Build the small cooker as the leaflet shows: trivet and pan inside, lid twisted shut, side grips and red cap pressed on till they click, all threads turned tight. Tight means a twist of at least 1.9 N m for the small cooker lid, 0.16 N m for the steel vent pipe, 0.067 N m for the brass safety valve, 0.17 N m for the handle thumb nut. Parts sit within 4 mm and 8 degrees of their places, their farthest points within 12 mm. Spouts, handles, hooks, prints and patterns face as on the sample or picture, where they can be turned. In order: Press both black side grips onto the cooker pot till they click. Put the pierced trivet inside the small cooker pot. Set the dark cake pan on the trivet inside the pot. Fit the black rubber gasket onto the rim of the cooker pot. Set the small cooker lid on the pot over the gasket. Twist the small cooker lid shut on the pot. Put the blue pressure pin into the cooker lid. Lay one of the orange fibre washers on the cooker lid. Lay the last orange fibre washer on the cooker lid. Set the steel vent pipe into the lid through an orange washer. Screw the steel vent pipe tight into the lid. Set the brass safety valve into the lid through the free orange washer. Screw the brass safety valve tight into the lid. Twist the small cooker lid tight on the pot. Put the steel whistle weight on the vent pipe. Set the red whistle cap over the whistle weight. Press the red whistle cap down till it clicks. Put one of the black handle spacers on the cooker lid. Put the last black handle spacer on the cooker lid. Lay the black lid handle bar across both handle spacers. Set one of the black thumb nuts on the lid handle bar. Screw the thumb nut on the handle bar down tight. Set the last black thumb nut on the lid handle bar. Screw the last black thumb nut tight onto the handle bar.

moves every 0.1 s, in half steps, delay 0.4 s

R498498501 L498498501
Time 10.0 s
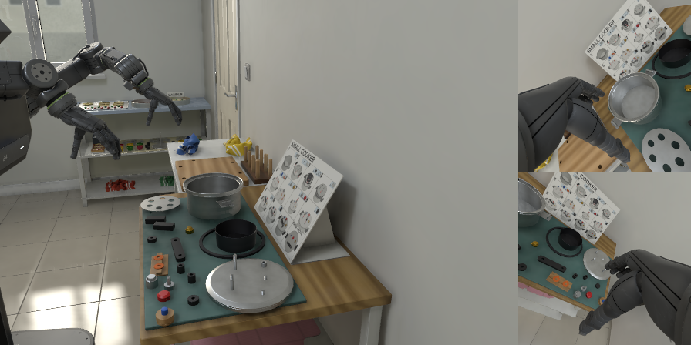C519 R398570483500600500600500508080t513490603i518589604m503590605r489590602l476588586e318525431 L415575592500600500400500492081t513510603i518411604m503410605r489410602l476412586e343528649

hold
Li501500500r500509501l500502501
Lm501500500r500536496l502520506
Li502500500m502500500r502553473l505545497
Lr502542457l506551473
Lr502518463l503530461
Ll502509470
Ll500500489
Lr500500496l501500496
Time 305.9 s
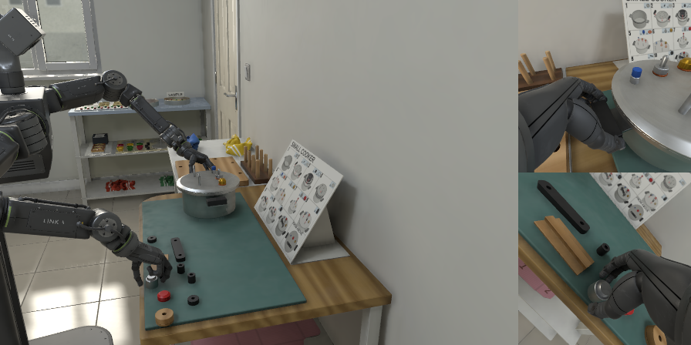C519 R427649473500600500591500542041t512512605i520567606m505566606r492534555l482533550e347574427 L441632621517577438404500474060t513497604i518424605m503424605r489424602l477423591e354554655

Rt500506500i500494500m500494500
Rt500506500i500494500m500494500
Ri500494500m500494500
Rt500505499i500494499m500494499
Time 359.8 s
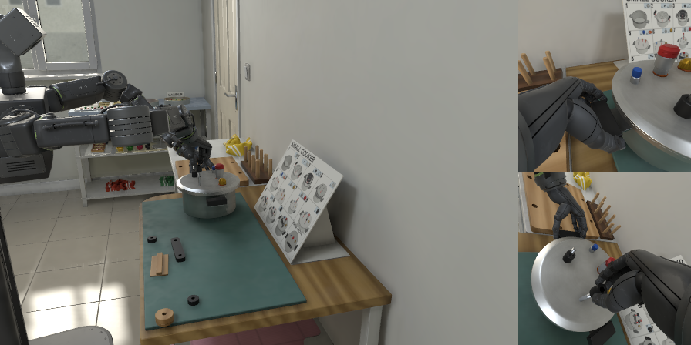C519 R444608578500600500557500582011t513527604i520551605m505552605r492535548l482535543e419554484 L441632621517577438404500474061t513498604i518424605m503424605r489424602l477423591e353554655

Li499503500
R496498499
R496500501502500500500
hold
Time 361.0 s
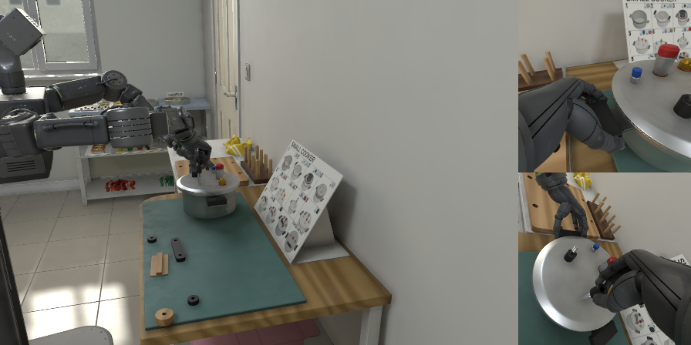C519 R444610577500600501557499582011t512527604i520550605m505552605r492536547l482535542e419555484 L441632621517577438404500474061t513497604i517424606m503424605r489424602l477423591e353554655

R498512500 Lm501502499
R498514500 Li500502499
R498514500
R498514500 Lt500494501
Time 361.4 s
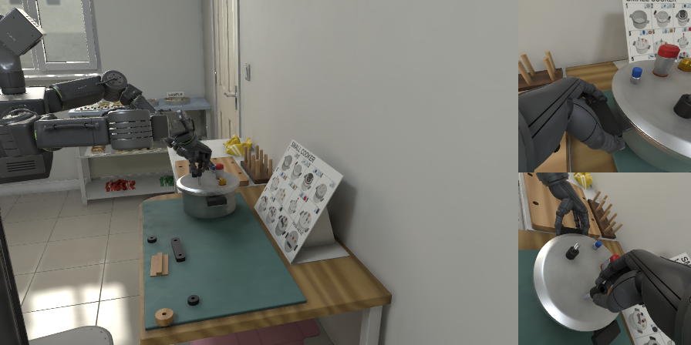C519 R444613577500600501557500582011t512527604i520550605m505552605r492536547l482535542e419556484 L441632621517577438404500473060t513497604i517424606m503424606r489424602l477423591e353554655

R498512500t502511497i499493498m500494498
R496512499 Lm500501500
R496514499
R496514499
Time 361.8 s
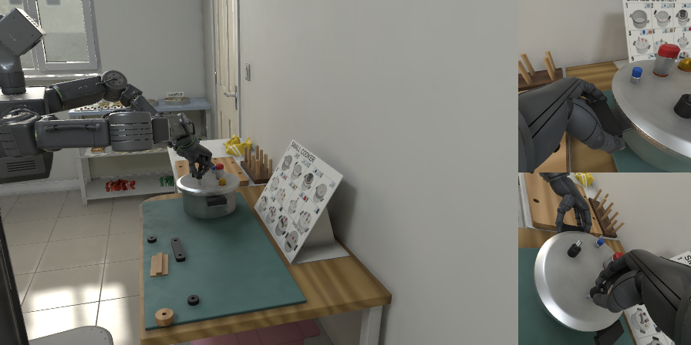C519 R444615577500600501557500582011t512527604i520550605m505552605r492536547l482535542e419557484 L441633621517577438404500473060t513497604i518424605m504424605r489424602l477423591e353554655

R498514500 Lm499501500
R498514500
R498514500 Li501503501
R498510500t501506499i499497499m500497499 Lt500494500
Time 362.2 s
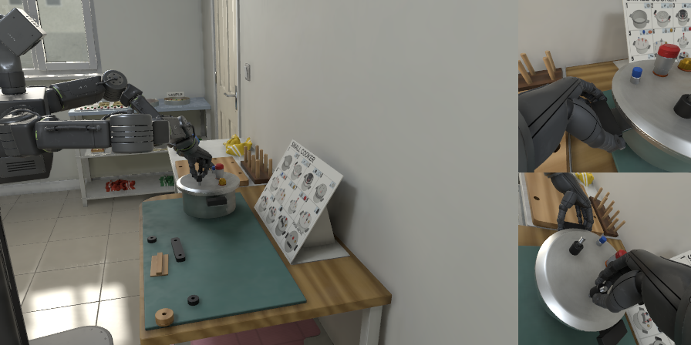C519 R444617577500600501557500582011t512527604i520550605m505552605r492536547l482535542e419558485 L441632621517577438404500474060t513497605i518424605m504424605r489424602l477423591e353554655

R498506500t500501500i500501500m500499500
Rt500499500m500501500
Rt500499500i500501500m500502500 Li499503500
Rt500498500i500502500m500502500 Lm501502500
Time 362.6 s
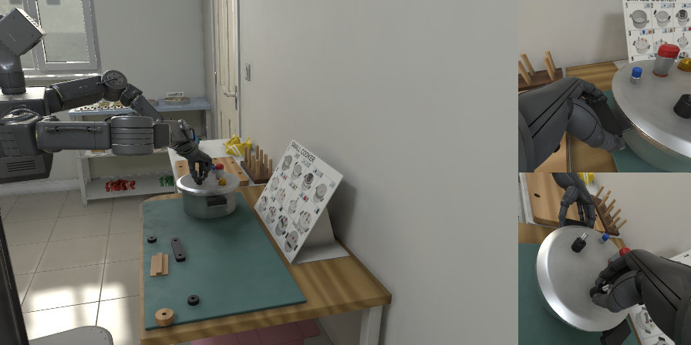C519 R444620578500600501557500582012t512526605i520550605m505552605r492536547l482535542e419560485 L441632621517577438404500474060t513497605i518424605m503424605r489424602l477423591e353554655

Rt500498500i500503500m500503500
Rt500493500i500509500m500507500r500499503l500499503
Rt501494500i500507500
Rm500503500r500498506l500499505 Lt500495500
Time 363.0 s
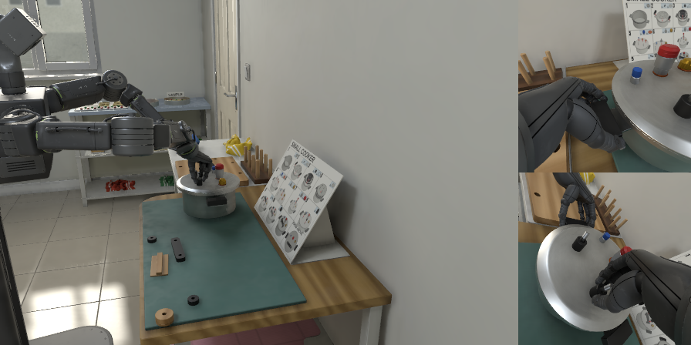C519 R444620578500600501557500582016t512524605i520553606m505555606r492536547l482535542e419560485 L441632621517577438404500474060t513497605i518424605m503424605r489424602l477423591e353554655

Rr500500503l500499503 Li500502500
Rr500500503l500500501
Rr500499503l501499503 Lm500501500
hold
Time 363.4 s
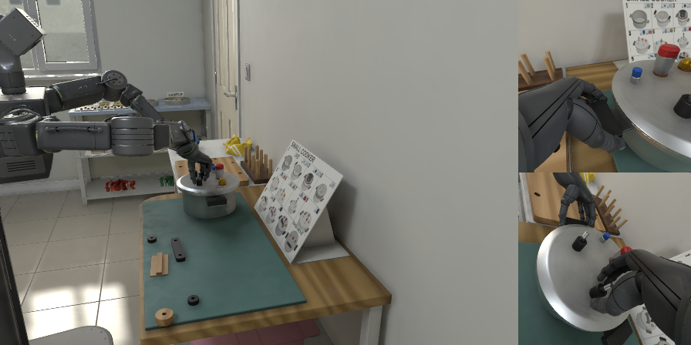C519 R444620578500600501557500582029t513518605i520560606m505560606r492535551l482534546e419560485 L441632621517577438404500474060t513497605i518424605m504424605r489424602l477423591e353554655

Lm499501500
hold
hold
R496478499e500486502
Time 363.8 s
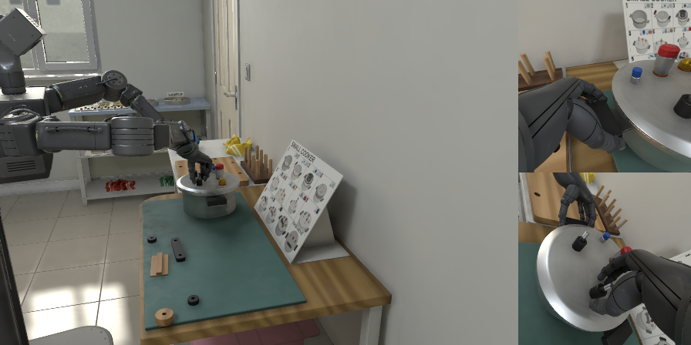C519 R444620578500600501557500582029t513518605i520560606m505560606r492534555l482532550e419560485 L441632621517577438404500474061t513497605i518424605m504424605r489424602l477423591e353554655

R497458497500502500500t500499500i499502500m501502500e497472495
R496432483500510500500t500496500i499504500m501504500
R492424463500518500500i500504500 Lm501502500
R488442429500530500500
R483474397500536500500
R481504379500540500500 Lt499494500
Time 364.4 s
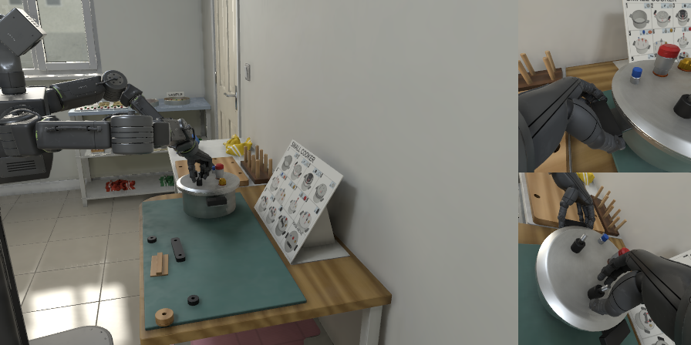C519 R444616577500600501558499581031t513517605i520561606m505561606r492533555l482532550e419556484 L441632621517577438404500474061t513497604i518424605m503424605r489424602l477423591e353554655

R480524372498538501500 Lm500501500
R480538372498536501500
R480546376498534501500
R479554378498534500500
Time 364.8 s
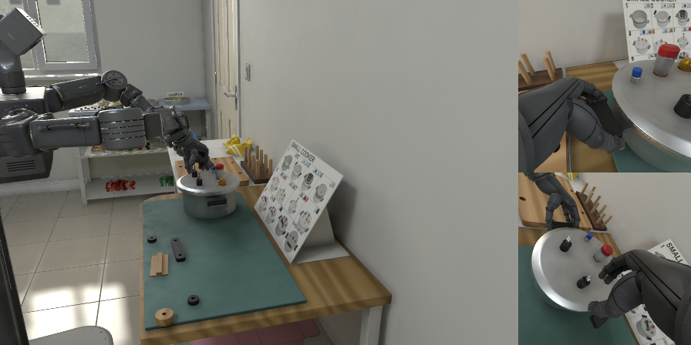C519 R442608565500600501571499571037t513514605i520565606m506564606r492533555l482532550e414555471 L441632621517577438404500474060t513497604i518424605m504424605r489424602l477423591e353554655

R481562380498532500500 Lt500495500
R482568385498530500500
R482574391498528501500
R483580406498526501500
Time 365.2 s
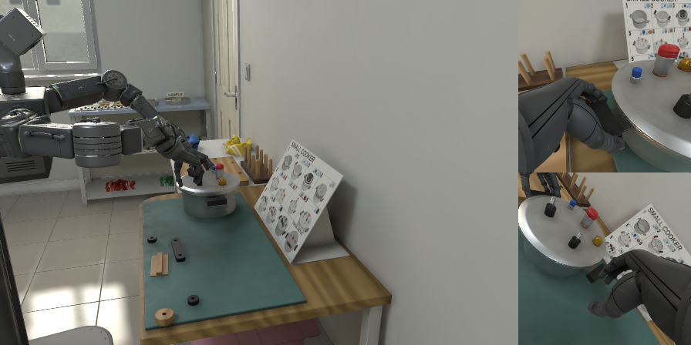C519 R439614544500600501584500554037t513514605i520565606m506564606r492533555l482532550e404560455 L441632621517577438404500474060t512497604i518424605m504424605r489424602l477423591e353554655

R486584421498520500500 Li500503501m499502500
R488574446500514500500
R491560467 Lm500502500
R495536485 Li500503500
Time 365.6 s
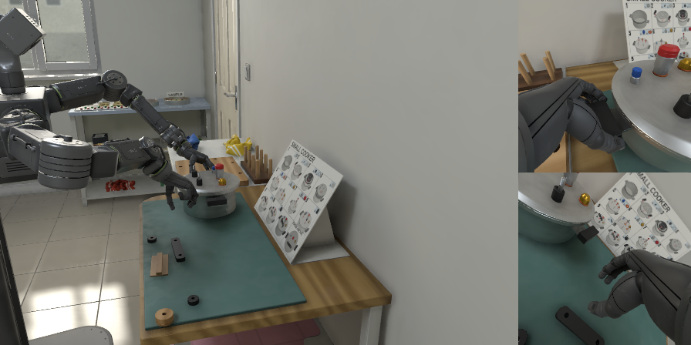C519 R437626525500600500592500539037t513514605i520565606m506564606r492533555l482532550e392565443 L441632621517577438404500473060t512497604i518424605m504424605r489424602l477423591e354554655

hold
hold
Lt501494501
hold
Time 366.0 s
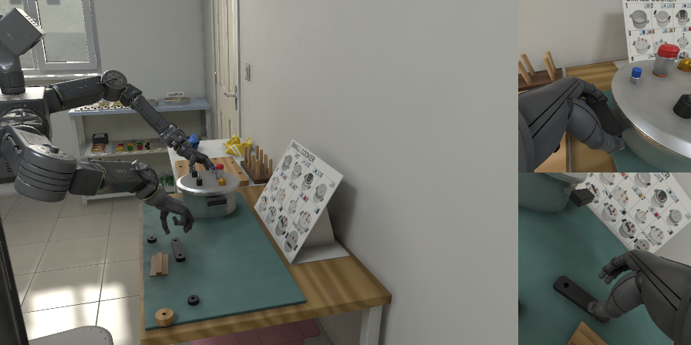C519 R435638516500600501595500531037t513514605i520565606m506564606r492533555l482532550e389568441 L441632621517577438404500473060t512497604i518424606m503424605r489424602l477423591e354554655

hold
Lt501494500
hold
R500498502
Li500503499
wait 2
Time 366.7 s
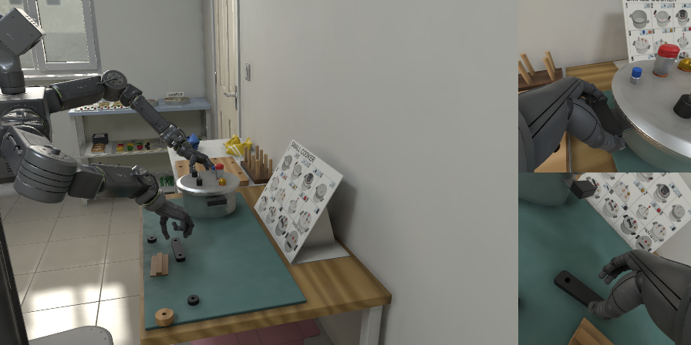C519 R435639515500600500595500531037t513514605i520565606m506564606r492533555l482532550e389568441 L441632621517577438404500474060t513497604i518424606m503424605r489424602l477423591e354554655

Li499502500
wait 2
R496510501 Li500503501m501501500
R496524499
R496540499e521502515
R498546500e521506517
R498542500e521506517
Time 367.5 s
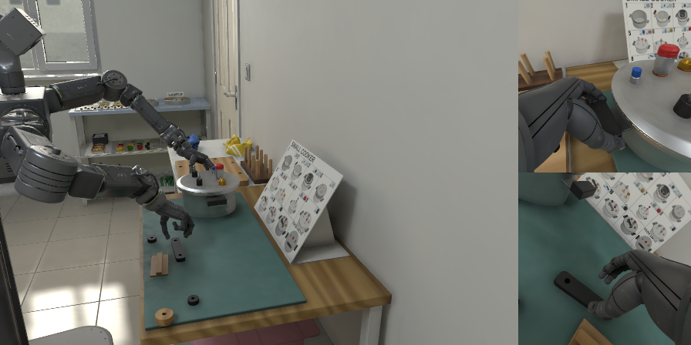C519 R435639515500600500595500531037t513514605i520565606m506564606r492533555l482532550e389568441 L441632621517577438404500474060t513497604i517424605m503424605r489424602l477423591e354554655

R496534499
R496522499 Li500503500
Lm499502499
hold
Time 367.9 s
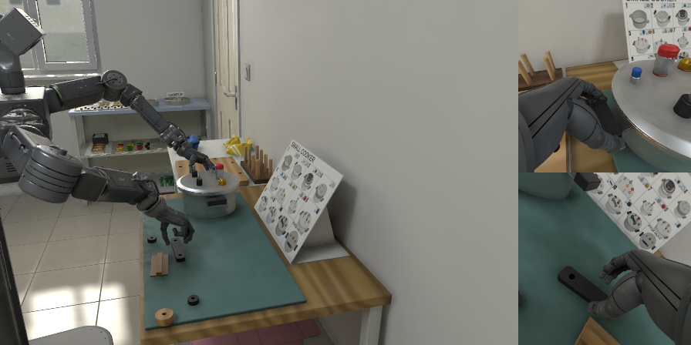C519 R435646515500600500595500531037t513514605i520565606m506564606r492533555l482532550e392569443 L441632621517577438404500474060t513497604i517424605m504424605r489424602l477423591e354554655

Rt500505500i500496500m500496500
Rt500507500i500494500m500494500 Lm500502500
Ri500494500m500494500
Rt500505500i500494500m500494500
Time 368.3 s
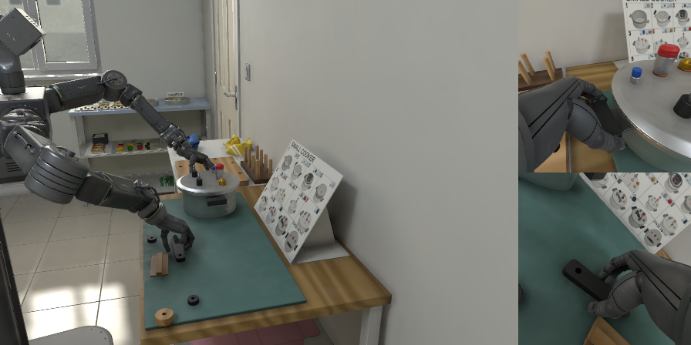C519 R435650515500600500595500531037t513514605i520565606m506564606r492533555l482532550e393569444 L441632621517577438404500474060t513497604i517424605m503424605r489424602l477423591e354554655

Rt500505500i500494500m500494500
Rt500500499i500493500m500498500
Rt500506499i499497499m499497499
Rt501514496i499495498m499495497r500501498l500501498 Lm500502501
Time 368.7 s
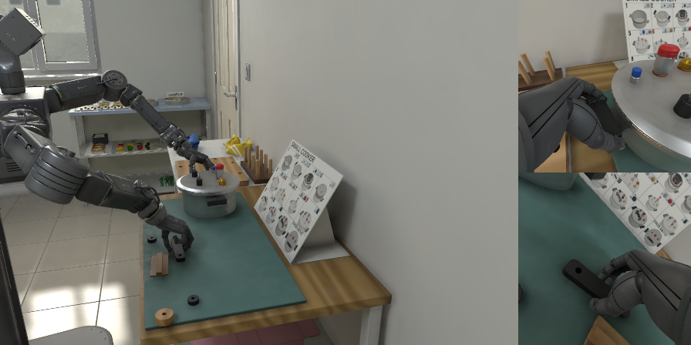C519 R435650515500600500595500531025t513520605i520559606m506558606r492533555l482532550e393569444 L441632621517577438404500474060t513497604i517424605m503424605r489424602l477423591e354554655

Rt502521494i499493497m499492496r500500497l501500498
Ri499492497l501500498 Lt500495500i501503500
Ri499490497m500491497r500500498l500500498 Lm501502500
Rr500500498l500500498
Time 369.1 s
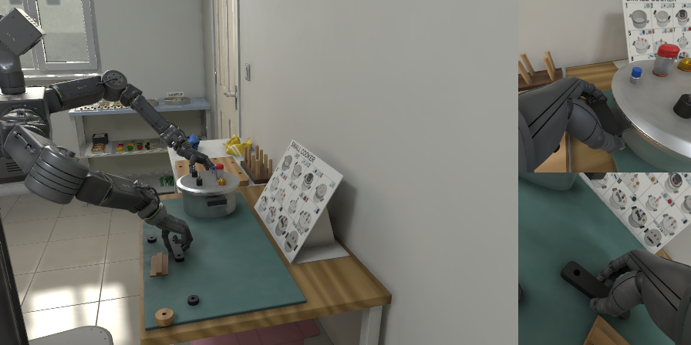C519 R435650515500600500595500531022t512521605i520555606m505556606r492534555l482533550e393569444 L441632621517577438404500474060t513497604i517424605m503424605r489424602l477423591e354554655

Rr500500498l500500498
Rr500500498l500500498
Li499502501
Rr499500498l500501498 Lt500494501m500501500
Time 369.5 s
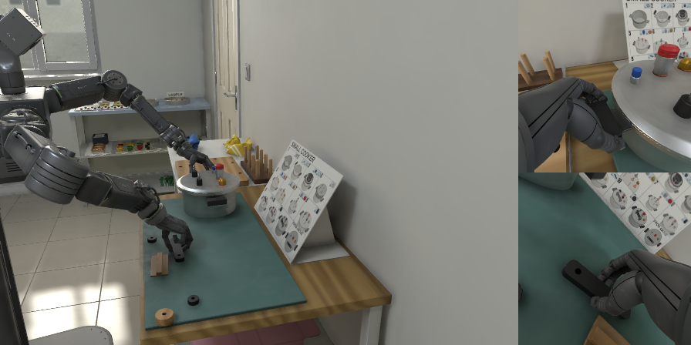C519 R435650515500600500595500531020t513522604i520555605m505556605r492534552l482533547e393569444 L441632621517577438404500474060t513497604i518425605m504424606r489424602l477423591e354554655

hold
R498488501
R499470504t502519494r500501499l500501499
R500444510 Li500503500m499502499
R501418523
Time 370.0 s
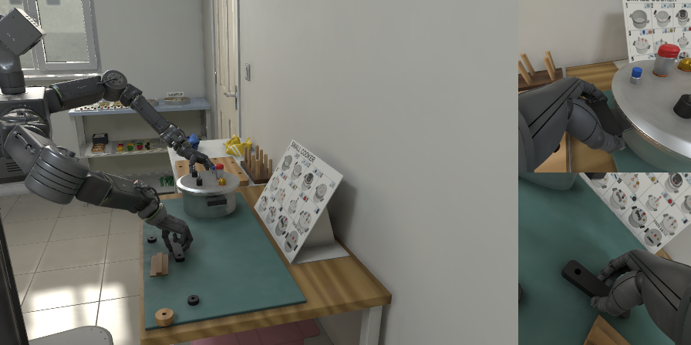C519 R435650515500600500595500531020t513522604i521555605m505556605r492534549l482534544e393569444 L441632621517577438404500473060t512497605i518424606m504424606r489424602l477423591e353554655

R501402541
R502398562r500501499 Lt501495500
R504404581
R504412595e570468568 Li500503499e503498497
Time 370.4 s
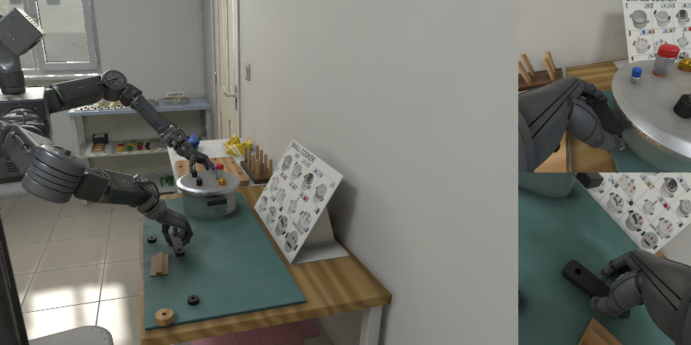C519 R435642517500600500595500531020t513522604i521555605m505556605r492534548l482534543e392568443 L441632621517577438404500474060t512497605i518424606m503424605r489424602l477423591e354554655

R504422606e579464586
R505430612e579458594
R506438616 Lm501501500
R505444620
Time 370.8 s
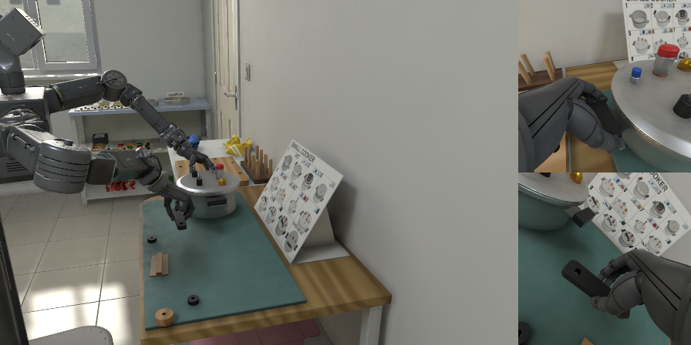C519 R436625531500600500595500531020t513522604i521555605m505556605r492535547l482535543e398564449 L441632621517577438404500474060t512497605i518424605m503424605r489424602l477423591e354554655

R506450623500498500500e558448622 Li500502501
R506456625e546432628
R506460625e533422633 Lm500502501
R506466625e522432636
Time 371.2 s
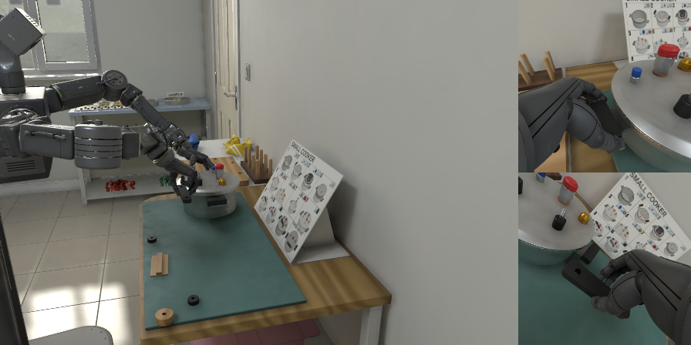C519 R438616548500600500595500531020t513522604i521555605m505556605r492535547l482535543e411558465 L441633621517577438404500474060t513497605i518424605m504424605r489424602l477423591e354553655

R506476623500500498500e515456631
R508486617e510482624
R506502598e507504600
R503516566e505512569
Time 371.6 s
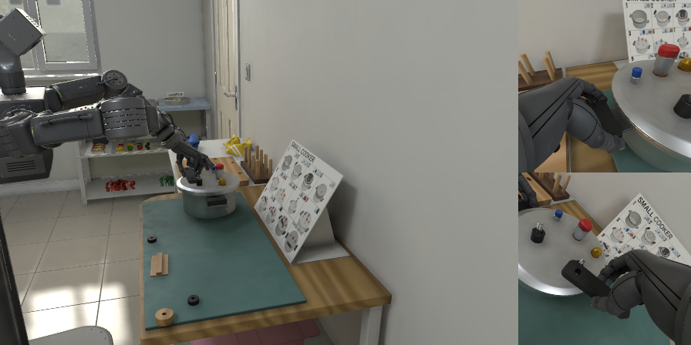C519 R439609569499600500595501532020t513522604i521555605m505556605r492535547l482535543e418546487 L441632621517577438404500474060t513497605i518424605m504424606r489424602l477423591e354553655

R500522537 Lt500495500
Lm499501499
hold
hold
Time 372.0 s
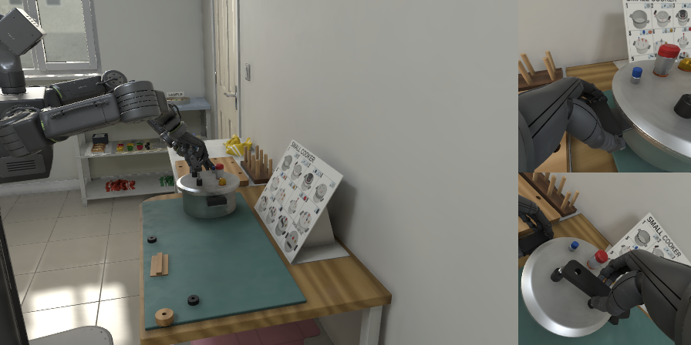C519 R440609587500600499595501532020t513522604i521555605m505556605r492535547l482535543e419544505 L441632621517577438404500474060t513497605i518424605m504424606r489424602l477423591e353554655

Li499503500
hold
hold
hold
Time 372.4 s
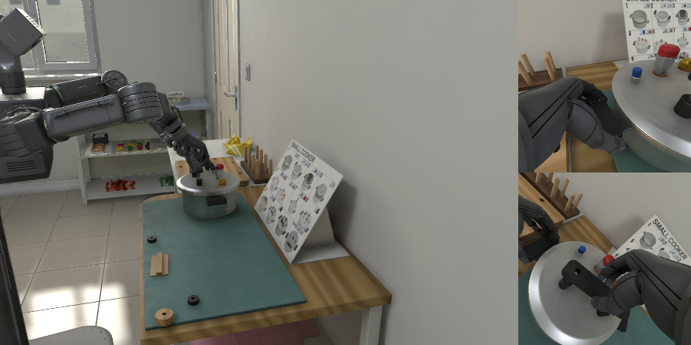C519 R440611588500600500595500532020t513522604i521555605m505556605r492535547l482535543e419545507 L441632621517577438404500474060t513497604i517424605m504424605r489424602l477423591e353554655

Lm501501500
R499500498 Lt499495500
hold
Li500502500
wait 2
Lt500494500
R500498500500502500500
R500500500
R500502500 Li500503500
R500506500
R498510500 Lm499502500
R498512500
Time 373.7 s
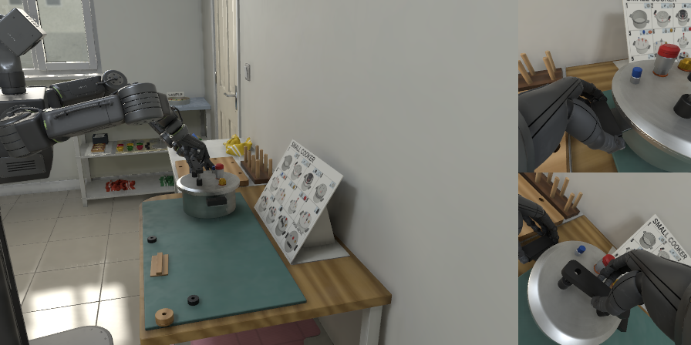C519 R441611588500600500595500531020t513522604i521555605m505556605r492535547l482535543e419545507 L441632621517577438404500474060t513497604i517424605m504424605r489424602l477423591e353554655

R498514500
R498514500 Lm500502501
R498514500t503519494i498490497r500501500l500501500
R497512497 Li500502500
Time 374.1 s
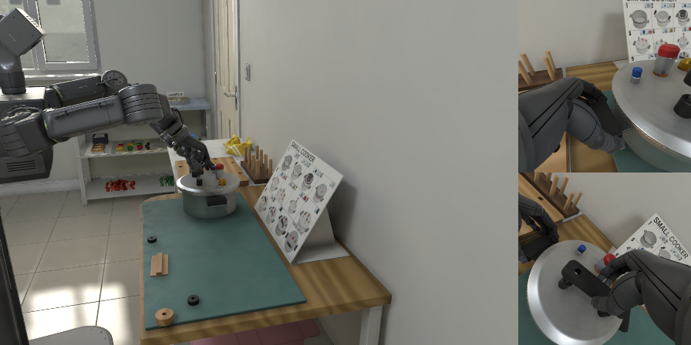C519 R441612588500600500595500531020t513522604i521555605m505556605r492535547l482535543e420546508 L441632621517577438404500474060t513497604i518424605m503424605r489424602l477423591e353554655

R499512498 Lm500501500
R499514498
R498512500t501512497i499494498m500495498
Rt500502500i500499500m500499500
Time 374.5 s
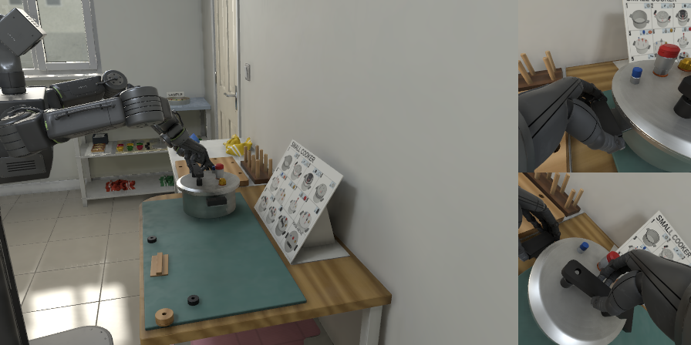C519 R441615588500600500595500531020t513522604i520555605m505556605r492536547l482535543e420548508 L441632621517577438404500474060t513497604i518424605m503424606r489424602l477423591e353554655

Rt500499500i500501500m500501500 Lt499494501i500503501
Rt500499500i500501500m500501500
Rt500499500i500502500m500502500 Lm501502499
Rt500498500i500503500m500503500
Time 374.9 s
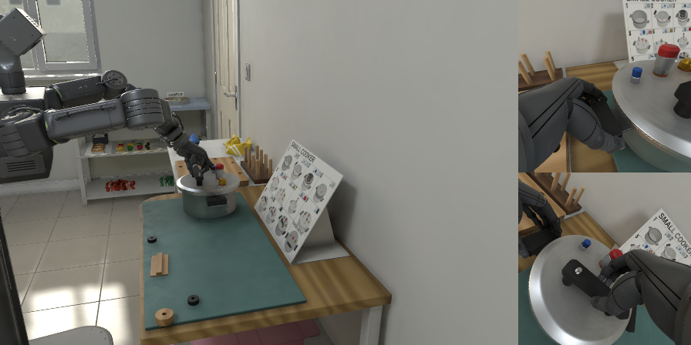C519 R441617588500600500595500531022t513521605i520556605m506556606r492536547l482535543e420549508 L441632621517577438404500473060t513497604i518424605m503424606r489424602l477423591e353554655

Rt500494500i500506500m500506500r500499502l500499502
Rt500495500r500498503l500499503
Rr500498505l501498504
Rt500499500l500500503 Lt500494500
Rl500500501 Li500503500
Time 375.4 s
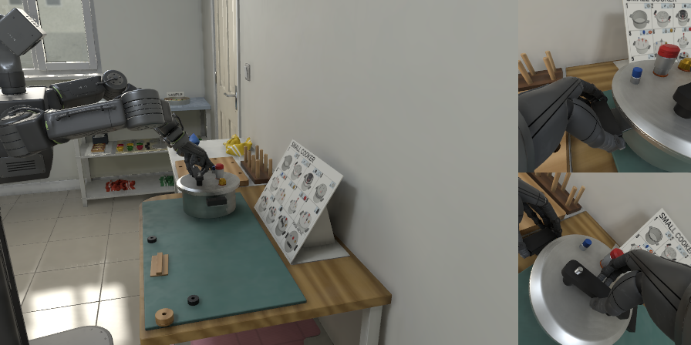C519 R441617588500600500595500531030t513518605i520560605m506560606r492536548l482535543e420549508 L441632621517577438404500474060t512497605i518424606m504424605r489424602l477423591e354553655

Rr500500502l500500501 Lm500501500
Rl500500501 Lt500495500i500503499
Rr500500502
Rr500500502l500500501
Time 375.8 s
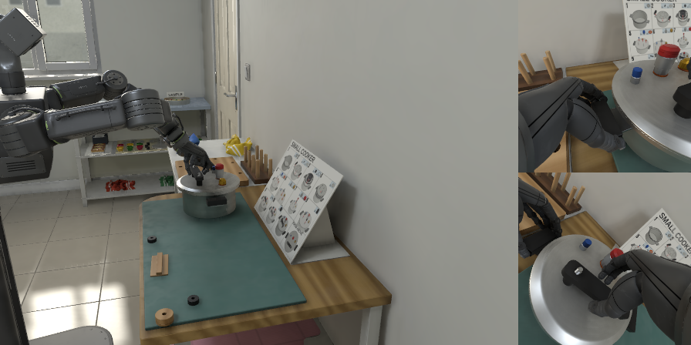C519 R441617588500600500595500531036t513515605i520564605m506564606r492534552l482534547e420549508 L441632621517577438404500474060t513497605i518424606m504424605r489424602l477423591e354553655

Rl501499502
Lm499502500
hold
Li499502501
R499484498
R497464495500498500500i500501500m500501500
R487450476500486500500t500499500i500502500m500502500 Li500503500
R475446449500470500500e491466422 Lt499495500
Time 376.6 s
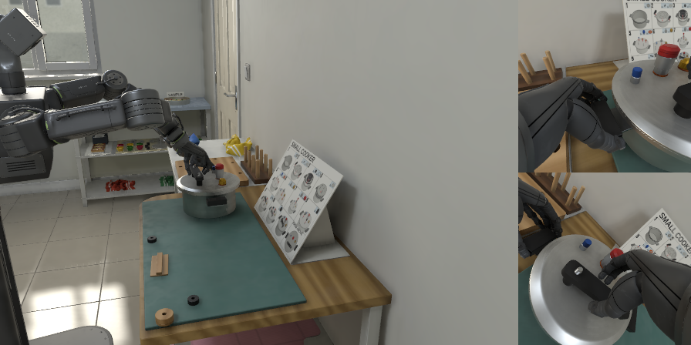C519 R441617588500600500595500531036t513514605i520564605m506564606r492534556l482533550e420549508 L441632621517577438404500474060t513497605i518424605m503424605r489424602l477423591e354553655

R459462419500456500500 Lm501501500
R450482396500450500500
R443502384500450500500
R441516382500452500500
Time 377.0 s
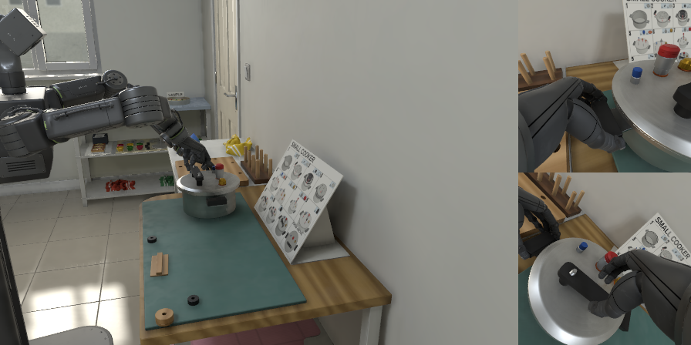C519 R439611585500600500593500538038t513514605i520565605m506565606r492534556l482533550e420545502 L441632621517576438404500474060t513497605i518424605m503424605r489424602l477423591e354553655

R439526381500454500500e451534359
R441536384500456502500e440538363
R440546386500456502500 Lt500495500
R443554390500458502500 Lm500502500
